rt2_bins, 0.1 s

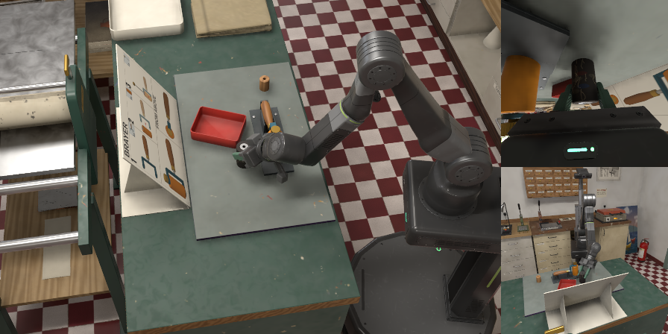R 655 -59 66, 55 -46 -70, 65 76 0, 44. Base. Camera 534 1076 1492, 5 -60 -80, -99 -10 1

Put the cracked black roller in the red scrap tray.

0 128 128 133 128 128 128 176 128 128 128
